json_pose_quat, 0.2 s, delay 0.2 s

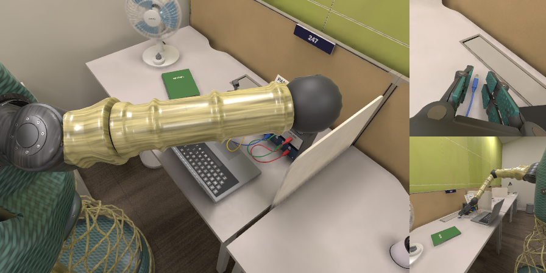R 723 -547 61, 76 -7 -64, -9 -100 0, 30. Base. Camera -178 -601 895, 61 15 -78, 25 -97 1
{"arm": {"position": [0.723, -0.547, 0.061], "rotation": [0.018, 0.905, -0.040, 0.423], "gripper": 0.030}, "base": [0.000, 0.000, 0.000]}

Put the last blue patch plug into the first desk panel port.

{"arm": {"position": [0.730, -0.549, 0.039], "rotation": [0.021, 0.904, -0.035, 0.425], "gripper": 0.025}}
